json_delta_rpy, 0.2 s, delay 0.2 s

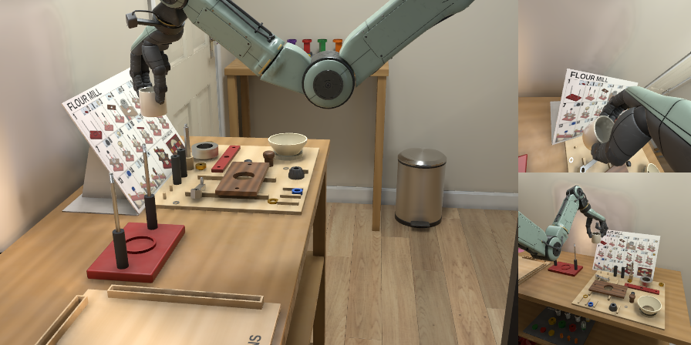R 632 421 280, 0 0 -100, 100 -8 0, 50, tips 19 22 148, 31 91 150, 8 92 150, -13 51 68. Base. Camera -524 1048 582, 73 -58 -36, -63 -77 -3

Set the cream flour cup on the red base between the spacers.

{"arm": {"position": {"x": -34.2, "y": 30.7, "z": 10.0}, "grip": 0.31}}
